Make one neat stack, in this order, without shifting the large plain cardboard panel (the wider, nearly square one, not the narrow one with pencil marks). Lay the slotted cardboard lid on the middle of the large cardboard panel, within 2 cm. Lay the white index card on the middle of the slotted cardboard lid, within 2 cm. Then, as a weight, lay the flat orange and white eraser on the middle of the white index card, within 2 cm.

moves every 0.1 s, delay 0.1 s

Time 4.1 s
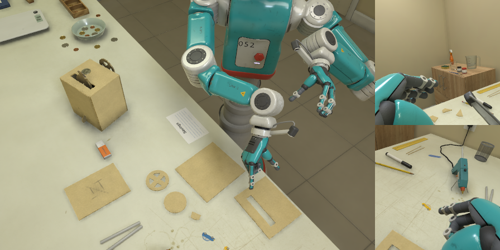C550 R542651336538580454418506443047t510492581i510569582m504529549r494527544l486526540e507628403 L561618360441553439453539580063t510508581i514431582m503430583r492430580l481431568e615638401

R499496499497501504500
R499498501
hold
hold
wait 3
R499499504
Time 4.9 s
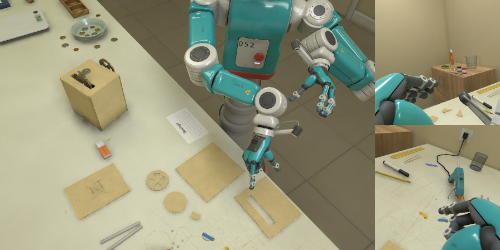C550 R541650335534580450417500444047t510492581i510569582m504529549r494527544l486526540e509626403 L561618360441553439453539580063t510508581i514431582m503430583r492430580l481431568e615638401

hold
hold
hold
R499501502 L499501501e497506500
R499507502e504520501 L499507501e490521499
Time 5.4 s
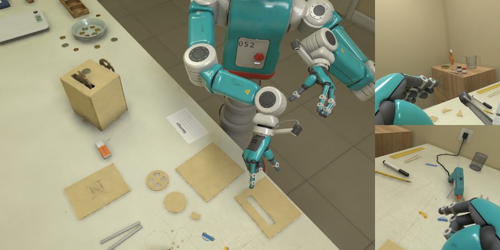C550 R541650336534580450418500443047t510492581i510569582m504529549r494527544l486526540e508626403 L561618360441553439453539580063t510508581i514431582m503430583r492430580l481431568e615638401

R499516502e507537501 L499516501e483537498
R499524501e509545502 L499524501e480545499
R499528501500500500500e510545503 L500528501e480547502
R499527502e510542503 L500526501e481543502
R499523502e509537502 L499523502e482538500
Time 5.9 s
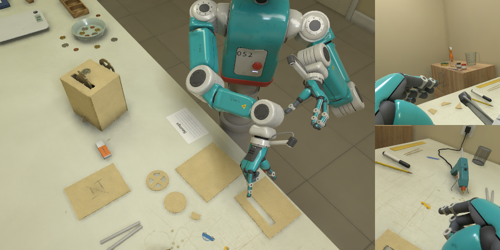C550 R541661336534580451418500443047t510492581i510569582m504529549r494527544l486526540e511643404 L561629360441553440453538580063t510508581i514431582m503430583r492430580l481431568e608656401

R499520502e510535502 L499520502e481535499
R499517502e512533502 L499518502e479532497
R499511502e513528502 L500511502e477526495
Re511515502 Le481515497
L499499502
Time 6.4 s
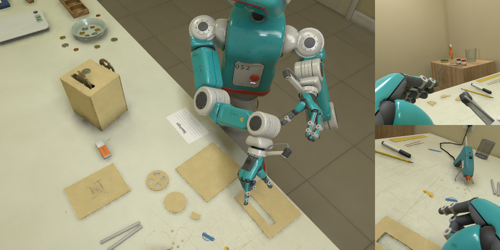C550 R541670336534580451418500443047t510492581i510569582m504529549r494527544l486526540e516662405 L561638360441553440453538580063t510508581i514431582m503430583r492430580l481431568e597673400

hold
hold
R499500502
Rt500504501i500497501
R499502499t500514501i500488501
R499507496t500514501
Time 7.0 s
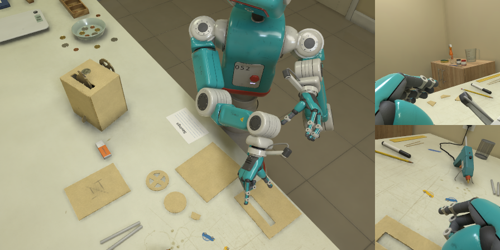C550 R541669336534580451418500443046t510493581i510569582m504529549r494527544l486526540e518663406 L561638360441553439453539580063t510508581i514431582m503430583r492430580l481431568e595674400

R498511493t500512500i500489500e498495497
R498514491t500504500i500498500e498492496
R497514491t501511499i501487499m500500499r500500499l500500499e498491496
R498514493t500501500i500496500m499500500r499500500e500492497
R498513496t500501500r499500500e500495498
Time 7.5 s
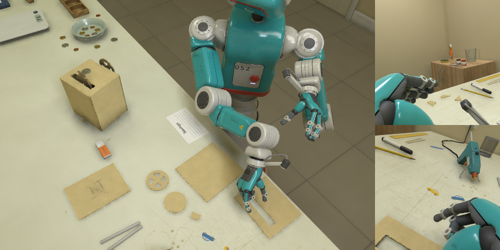C550 R541675331534580451418500443024t510509582i510555583m504529549r494527543l486526540e517661404 L561638360441553439453539580063t510508581i514431582m503430583r492430580l481431568e595674400

R499511499m500500501r500500501e500497500
R499508501e500499500
R499506502l501500500e499499500
R499504502e501499501
Re501498500
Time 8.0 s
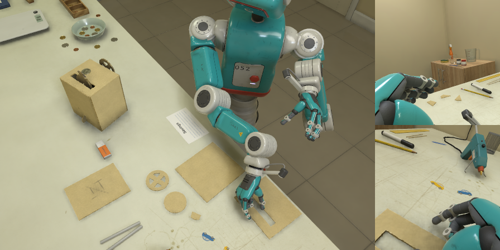C550 R541681330534580451418500443021t510510582i510552583m504529549r493526544l486526539e517660404 L561638360441553439453539580063t510508581i514431582m503430583r492430580l481431568e595674400

hold
hold
hold
hold
R499501502
R499503502
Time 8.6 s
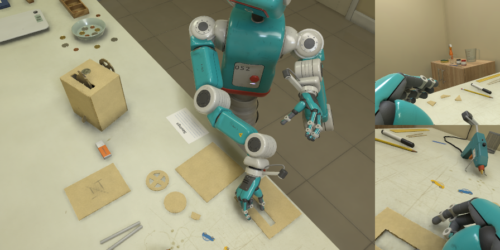C550 R541682330534580451418500443021t510510582i510552583m504529549r494526544l486526539e517660404 L561638360441553439453539580063t510508581i514431582m503430583r492430580l481431568e595674400

R499504502e499497500
R499504503e498497499
R499504502e498496500
R499504502
R499499502
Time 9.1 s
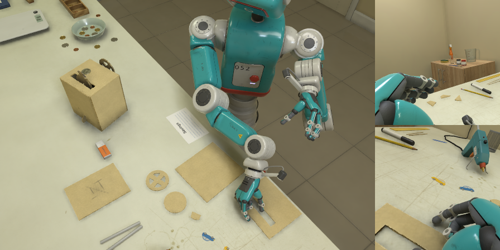C550 R541683330534580450418500443021t511510582i510552583m504529549r494526544l486526539e516659404 L561638361441553439453539580063t510508581i514431582m503430583r492430580l481431568e595674400

Rt498500500
hold
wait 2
R499499502t498500499
Rt499506500i500494500
Rt499505500
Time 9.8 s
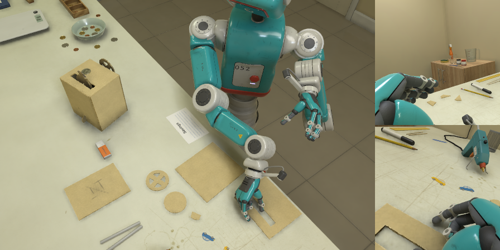C550 R541683330534580451418500443021t510510582i510552583m504529549r494526544l486526539e516659403 L561638360441553439453539580063t510508581i514431582m503430583r492430580l481431568e595674400

R499500502
Rt500505500i500494500
Rt500505500i500494500
Rt499506500i500494500
Rt499506500i500493500
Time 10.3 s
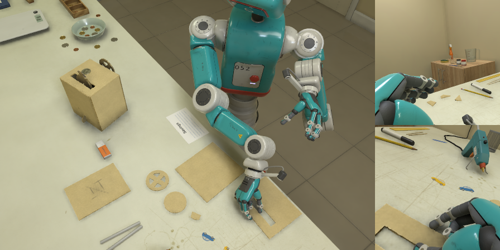C550 R540683330534580451418500443011t511516583i510545584m504529549r494526544l486526539e516659403 L561638360441553439453539580063t510508581i514431582m503430583r492430580l481431568e595674400

Rt500505499i501493498m500500499r500500499
Rt500510497i501488496m500500498r500500498l500500499
Rt500513496i502486495l500500498
Rm500500498r500500498
Rm500500498r500500498
Rm500500498l500500498
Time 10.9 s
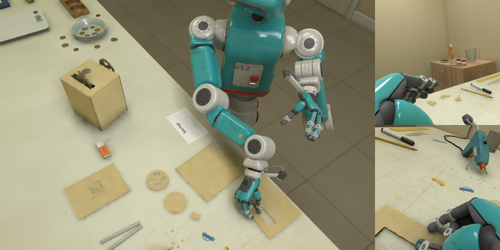C550 R540683330534580450418500443006t511520582i510541583m504529546r494526541l486526537e516659403 L561638360441553439453539580063t510508581i514431582m503430583r492430580l481431568e595674400

Rm500500498r500500498
hold
R499498502
R499493502m500500498r500501499l500501499
R498486504499499499500t500510497i502489497e493493496
R489483511t500508498i501492498l500501500e476496498
R477483518500498500500
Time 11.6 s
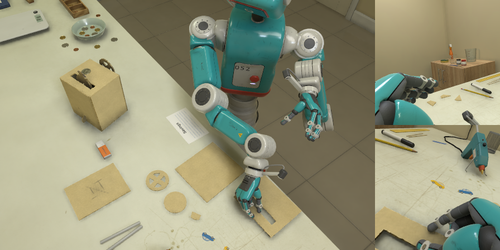C550 R540681330534580450418500443006t510519582i511540583m504529544r494527539l486526535e514658403 L561638360441553439453539580063t510508581i514431582m503430583r492430580l481431568e595674400

R465489526500497500500m500500501l500500501
R458495531500496500500r500500501
R455498534500496500500
R456498534500496500500e452506527
R457499533500496500500i501491497e455501530
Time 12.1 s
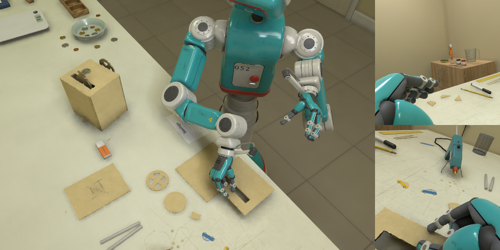C550 R523676342537580452421500439006t509519582i510540583m504529544r494527540l486527536e491663409 L561638360441553439453539580063t510508581i514431582m503430583r492430580l481431568e595674400

R460502530500496500500i501492497
R472508521i501492498
R486514511t501508498
R495515504
R499512502
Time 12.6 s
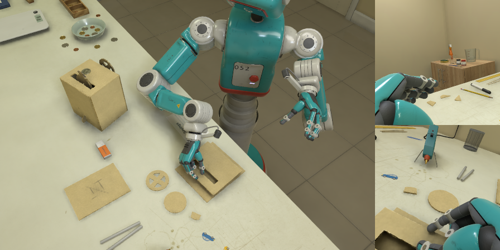C550 R506679354540579454424500435006t509519582i510540583m504529544r494527540l486527536e474664423 L560638360441553439453539580063t510508581i514431582m503430583r492430580l481431568e595674400

R500506501
R501502501
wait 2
R500499501500500500500t501509498i502491497
hold
Rr500500499
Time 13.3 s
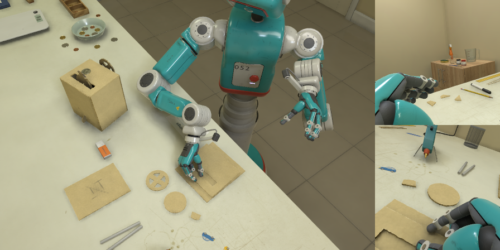C550 R506682355539579454424500435006t510519582i510540584m504529544r494527540l486527536e474665425 L561638360441553439453539580063t510508581i514431582m503430583r492430580l481431568e595674400

hold
hold
Rt500506498i500494498r500500501
Rt499499499i499502499m500499503r500500503l500500501
Rt499494499i498509499m500500504r500499503l500500502
Rt500492499i499510499r500499503l500499503
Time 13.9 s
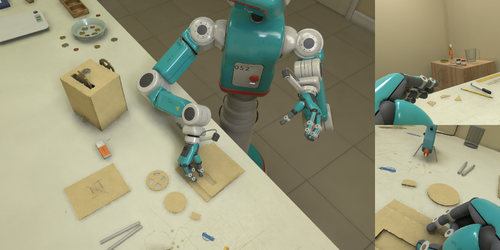C550 R506682355539579454424500435006t510519582i511540583m504529546r494527541l486527536e474665425 L560638360441553439453539580063t510508581i514431582m503430583r492430580l481431568e595674400

Rt500493500
Ri500504500m500500501
hold
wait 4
R501500500
R502500500
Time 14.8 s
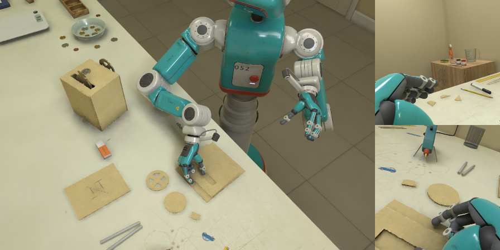C550 R506682355539579454424500435018t510511582i510550583m504529549r494526543l486526539e474665425 L560638360441553439453539580063t510508581i514431582m503430583r492430580l481431568e595674400

hold
hold
hold
R501497501e504501499 L501496501e496499501
R501491501e508501501 L501490502e492495503
R501484501e511498502 L500483502e489489505
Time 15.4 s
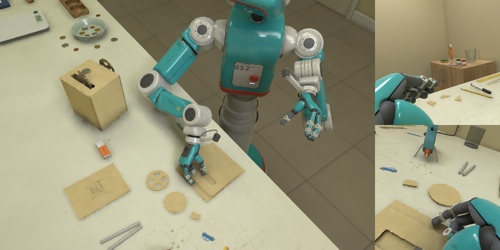C550 R506682354539579454424500435018t510511582i510550583m504529549r494526543l486526539e474666424 L561637360441553439453539580063t510508581i514431582m503430583r492430580l481431568e594674400

R500477501e512492502 L500477502e488483505
R500472501e512488501 L500473502e488478503
R500472501e512486500 L501471501e489477502
R501475501e510485501 L501474501499500500500e492478504
R501476501e509484501 L501476501e494479504
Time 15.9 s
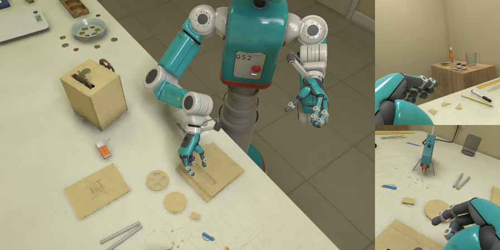C550 R506670354540579454424500435018t510511582i510550583m504529549r494526543l486526539e480661426 L561625361441553439453539580063t510508581i514431582m503430583r492430580l481431568e588664401

R501479501e508484501 L500479501e495481505
R501480501e508484501 L500480501e495481505
R500480501e508484501 L500480501e495481505
R500478502e509484501 L501478501e494480504
R500478502e509484501 L501478501e494480504
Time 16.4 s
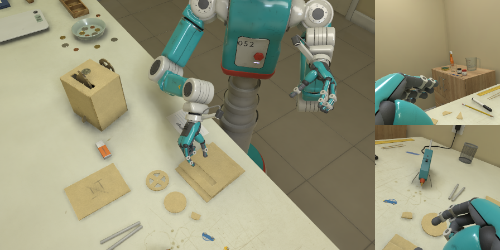C550 R506659354540579454424500435018t510511582i510550583m504529549r494526543l486526539e484653427 L560614361441553439453539579063t510508581i514431582m503430583r492430580l481431568e585654403

R501479501e510484500 L500479501e493480504
R501480501e511485500 L500480501e493481505
R501482501e512486501 L500483501501500500500e493483507
R500488501e513488503 L501488501e494487510
Re512495502 Le494494508
